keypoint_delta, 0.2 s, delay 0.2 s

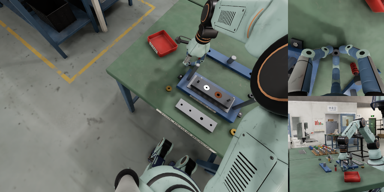R 231 519 386, 0 100 0, 76 0 65, 18, tips 0 -16 146, 14 9 146, -15 9 146. Base. Camera 534, 0 93 36, 100 0 0

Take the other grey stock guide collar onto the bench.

R500499500492501493508501507t500495500i505503500m496502500 B500500500
